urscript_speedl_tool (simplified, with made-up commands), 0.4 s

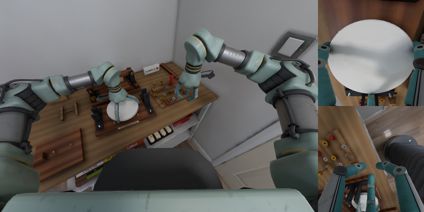R 134 378 381, 2 100 4, -42 5 -91, 28, tips 0 -22 146, 19 11 147, -19 11 146. L -212 495 395, -1 100 0, -83 -1 56, 142, tips 0 95 138, 81 -46 139, -81 -46 138. Base. Camera 552, 0 77 64, 100 0 0

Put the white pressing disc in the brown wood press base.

right: speedl(in_tool([0.000, 0.000, 0.000, 0.00, 0.00, 0.00]), a=5)
right: rq_move(206)
right: set_thumb([0.000, 0.000, 0.000])
right: set_index([0.000, 0.000, 0.000])
right: set_middle([0.000, 0.000, 0.000])
left: speedl(in_tool([-0.002, -0.001, 0.023, 0.01, 0.01, 0.01]), a=5)
left: rq_move(0)
left: set_thumb([0.000, 0.000, 0.000])
left: set_index([0.000, 0.000, 0.000])
left: set_middle([0.000, 0.000, 0.000])
set_base([0.000, 0.000, 0.000])
